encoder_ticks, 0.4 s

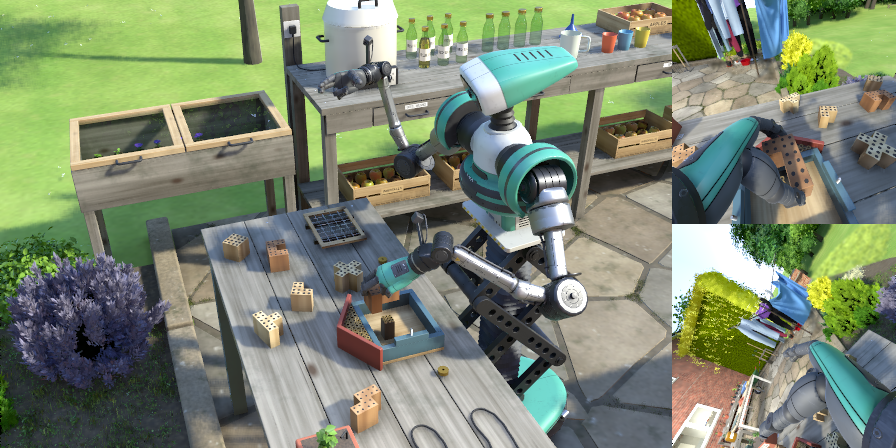R joints 23 36 51 126 91 -85 86, 383 -357 498, 40 91 10, 91 -38 -15, 96, tips 15 -12 123, 24 105 124, 6 106 125, -10 40 66, -21 39 59. L joints 9 45 2 126 57 -73 40, 463 206 163, 3 -52 -86, -100 -4 -1, 84, tips 15 4 124, 24 -95 125, 6 -96 125, -10 -43 56, -22 -42 51. Torso joints 278. Base. Camera 997 1614 1263, -24 -82 -52, -95 30 -4
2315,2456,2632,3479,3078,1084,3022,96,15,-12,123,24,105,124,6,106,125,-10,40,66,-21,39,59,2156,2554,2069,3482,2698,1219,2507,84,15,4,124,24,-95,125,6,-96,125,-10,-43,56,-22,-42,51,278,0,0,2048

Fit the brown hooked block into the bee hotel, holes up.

2315,2456,2632,3480,3078,1084,3022,96,15,-12,123,23,106,124,6,106,125,-10,40,66,-21,39,59,2147,2554,2069,3479,2697,1228,2496,70,15,-11,126,23,-87,126,6,-89,125,-10,-43,55,-22,-42,51,278,0,0,2048
